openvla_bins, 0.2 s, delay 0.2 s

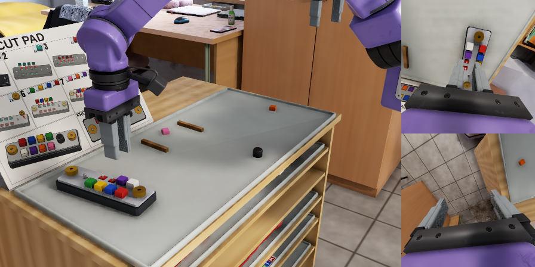R 371 -338 1259, 1 90 43, -77 28 -57, 94. L -153 27 781, 0 90 43, -47 38 -80, 22. Base. Camera 469, -1 -90 -43

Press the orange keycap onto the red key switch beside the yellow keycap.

127 128 128 128 128 128 255 128 128 128 128 128 128 60 128 128 143
